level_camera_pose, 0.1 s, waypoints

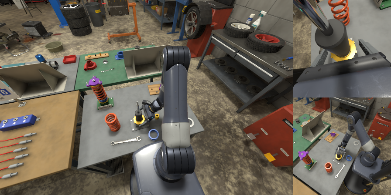R -54 715 371, -71 67 -21, -29 -1 96, 104. Base. Head -16 52. Camera 802, 0 79 62, 100 0 0
R486679343429567479471499596104 B500500500 E500500

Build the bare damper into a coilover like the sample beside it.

R486679342455567441420500560104 E497498
